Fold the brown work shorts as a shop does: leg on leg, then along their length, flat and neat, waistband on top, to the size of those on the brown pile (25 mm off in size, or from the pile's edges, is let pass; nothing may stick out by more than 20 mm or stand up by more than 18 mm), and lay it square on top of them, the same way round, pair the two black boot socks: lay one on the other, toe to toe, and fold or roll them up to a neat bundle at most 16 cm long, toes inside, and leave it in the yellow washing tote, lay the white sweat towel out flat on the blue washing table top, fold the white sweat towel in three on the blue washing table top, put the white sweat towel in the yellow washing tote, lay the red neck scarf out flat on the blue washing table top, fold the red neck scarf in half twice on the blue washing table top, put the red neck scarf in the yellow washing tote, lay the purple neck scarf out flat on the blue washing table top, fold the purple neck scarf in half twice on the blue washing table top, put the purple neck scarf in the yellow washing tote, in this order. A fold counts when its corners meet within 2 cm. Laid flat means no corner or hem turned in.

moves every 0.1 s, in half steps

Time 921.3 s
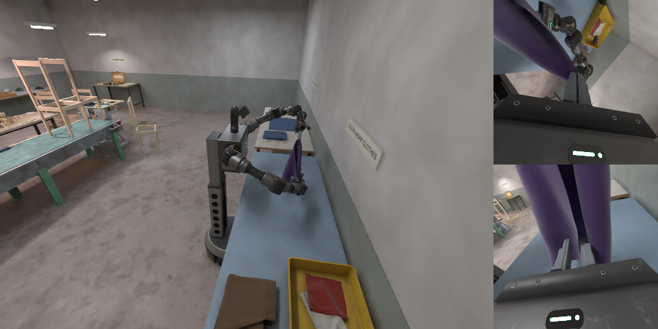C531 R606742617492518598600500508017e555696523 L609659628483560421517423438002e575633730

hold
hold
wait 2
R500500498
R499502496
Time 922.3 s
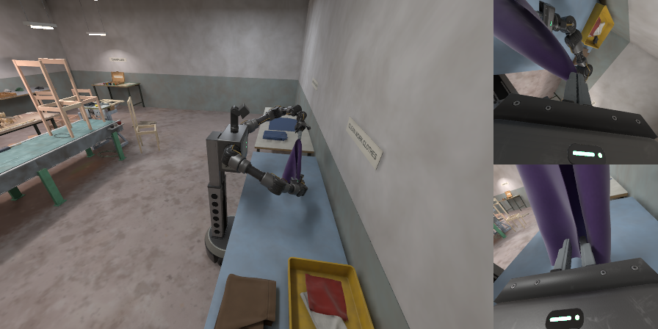C531 R606744615492518598600500508017e555697522 L609659628483560421517423438002e575633730

R498520486
R498522486
R498522486500502500500
R498520488500504500500
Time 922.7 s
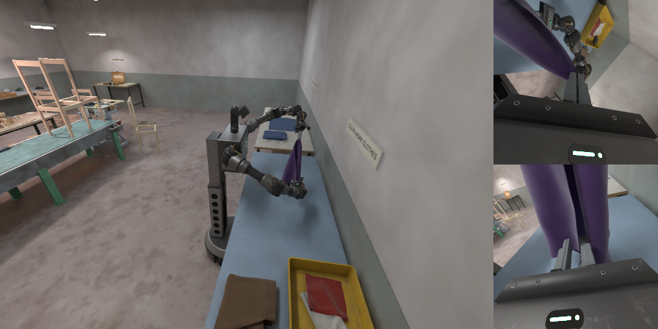C531 R605749612493518598600500507017e553699522 L609659628483560421517423438002e575633730

R499518492
R497514496
R498508498
R500506498500502500495
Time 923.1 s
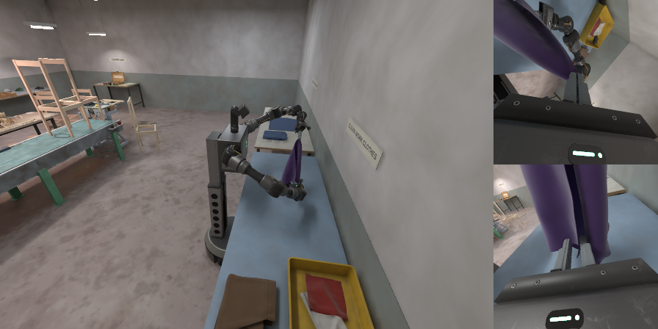C531 R605752611494518598600500506017e552701521 L609659628483560421517423438002e575633730

R504502499
R506500499500500500483
R510500500
R510500500
